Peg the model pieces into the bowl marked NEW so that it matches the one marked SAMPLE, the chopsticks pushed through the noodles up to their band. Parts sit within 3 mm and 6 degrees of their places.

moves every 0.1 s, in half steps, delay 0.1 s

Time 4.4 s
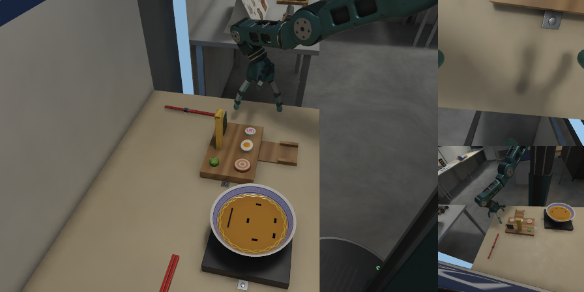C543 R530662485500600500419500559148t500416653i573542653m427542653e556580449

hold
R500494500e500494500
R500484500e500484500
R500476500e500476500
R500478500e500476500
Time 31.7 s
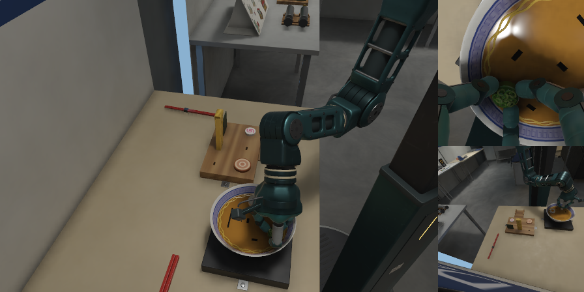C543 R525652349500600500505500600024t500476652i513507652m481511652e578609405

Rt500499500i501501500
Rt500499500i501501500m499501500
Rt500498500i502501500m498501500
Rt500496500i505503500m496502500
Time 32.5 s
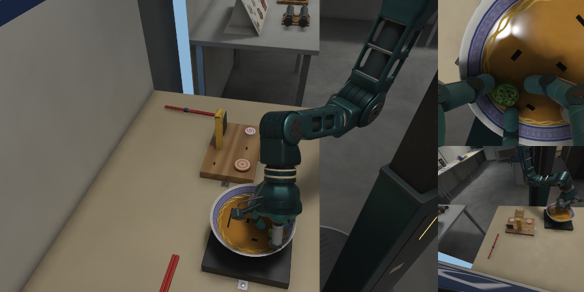C543 R525652349500600500505500600040t500471652i523513652m476514652e578609405

Rt500498500
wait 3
R502488500t500495501i502501500m498501500
R502474502
R500464512500506502500t500498500i502501500
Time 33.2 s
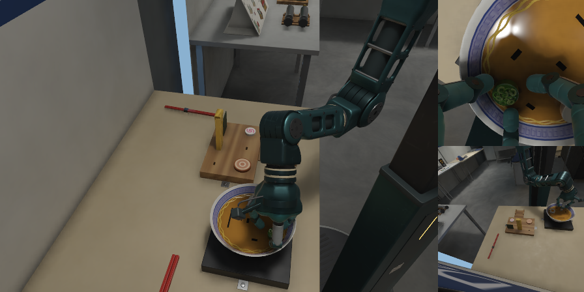C543 R525650349500600499505501600044t500468653i525514652m475515652e577609405

R498460528500512500500t500502500
R498470552500520500500t500503500
R497484572500530500500
R498494583500534500500
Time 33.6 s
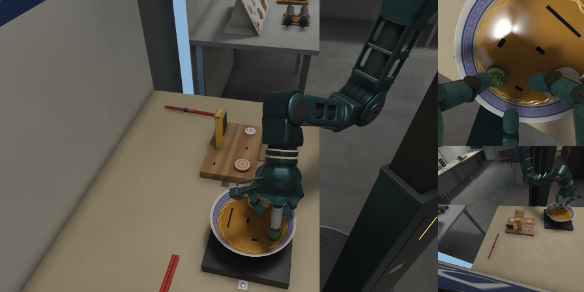C543 R525644355499600499514501599045t500468653i526515652m474515652e579610408

R497498587500534500500
R497500587500536500500
R495504586500536500500
R495506586502536500500
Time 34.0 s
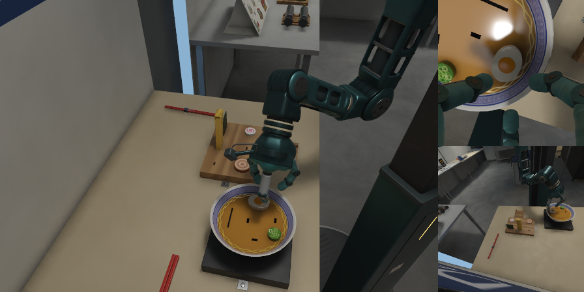C543 R524643377499600498543502590045t500469653i526515652m474515652e590612416

R497508587502534500500
R497512587502534500500
R497516587502536500500
R497518587502536500500
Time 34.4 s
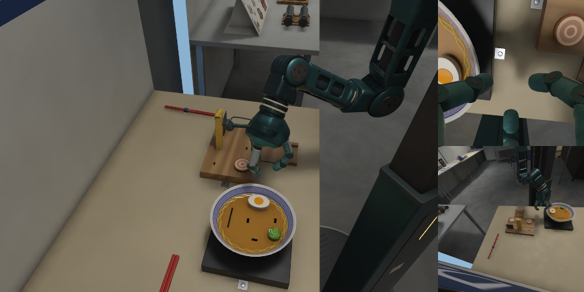C543 R524645393499600498562502578045t500469653i526515652m474515652e596612419

R497518587502536498500
R495518588502536498500
R495518588502534500500
R497520587502534500500
